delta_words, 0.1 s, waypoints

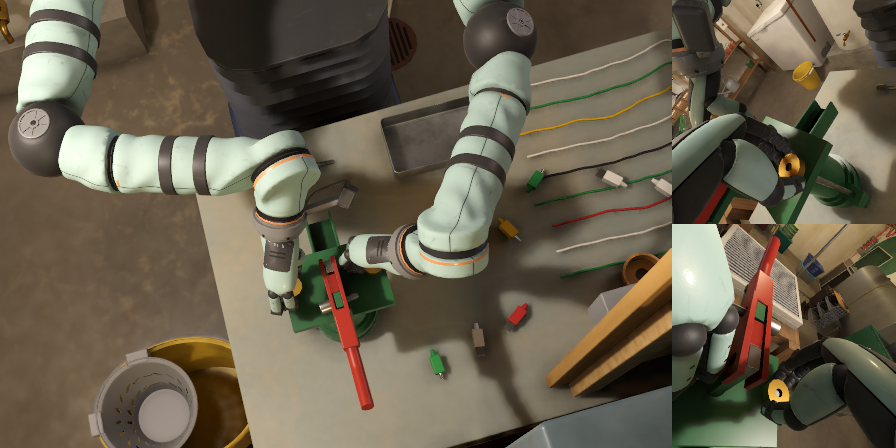R -158 1082 276, 0 100 0, -23 0 -97, 21, tips 13 23 104, 20 56 105, 5 57 105. L -50 1083 304, -1 100 0, 99 1 -12, 20, tips 13 -24 104, 20 -57 105, 4 -56 105. Base. Camera 1303, -9 94 32, 100 9 0

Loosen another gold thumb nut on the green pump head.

R left 1 near 1 ccw 10 close 15t501516495i499492498m500492497 L left 1 up 1 away 1 ccw 11 close 15t500490497i499505499m501504499 B500500500
